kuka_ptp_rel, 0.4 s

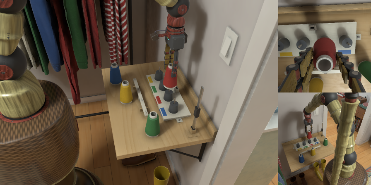R joints 3 19 24 87 1 49 5, 648 -15 191, 1 0 -100, -15 -99 0, 47. Torso joints 245. Base. Camera 221 -722 786, 27 69 -67, 93 -37 0

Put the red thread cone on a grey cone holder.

PTP_REL {A1 -0.08, A2 1.93, A3 1.53, A4 -0.04, A5 0.06, A6 -3.40, A7 -0.01}
GRIP(39.0)
